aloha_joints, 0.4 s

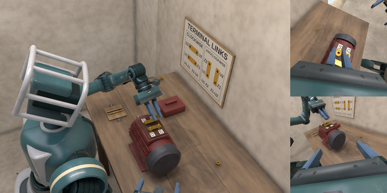R joints -38 49 69 138 -55 69 -39, 297 -291 229, 57 75 -34, 81 -58 7, 110. L joints 71 29 -44 112 -92 85 -2, 428 4 238, 15 -69 -71, -98 -21 1, 18. Torso joints 259. Base. Camera 37 -758 1074, 31 70 -65, 92 -40 0
[1.231, 0.503, -0.761, 1.956, -1.600, 1.480, -0.037, 0.16, -0.667, 0.860, 1.197, 2.414, -0.962, 1.204, -0.680, 1.00, 0.259, 0.000, 0.000, 0.000]

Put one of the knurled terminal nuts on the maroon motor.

[1.228, 0.481, -0.780, 1.950, -1.624, 1.467, -0.030, 0.00, -0.667, 0.860, 1.197, 2.414, -0.962, 1.204, -0.680, 1.00, 0.259, 0.000, 0.000, 0.000]
